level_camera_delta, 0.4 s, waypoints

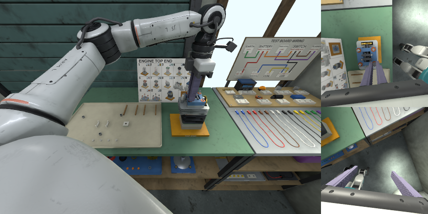R 438 207 25, 0 100 0, 83 0 -56, 128. L 131 275 372, 0 100 0, 9 0 -100, 12. Base. Head 34 42. Camera 506, 0 67 74, 100 0 0

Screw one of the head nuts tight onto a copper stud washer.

R500500500 L500499500500599500488 B500500500
